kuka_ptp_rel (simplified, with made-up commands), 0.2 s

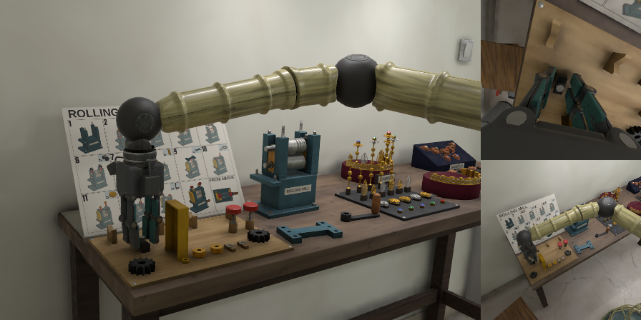R joints 99 21 73 71 102 80 -104, 907 -49 33, 0 0 -100, -47 -88 0, 30. Torso joints 542. Base. Camera 369 740 400, 37 -90 -22, -92 -39 4

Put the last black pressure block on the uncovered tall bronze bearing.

PTP_REL {A1 -0.11, A2 -0.06, A3 -0.05, A4 -0.06, A5 -0.05, A6 -0.11, A7 0.01}
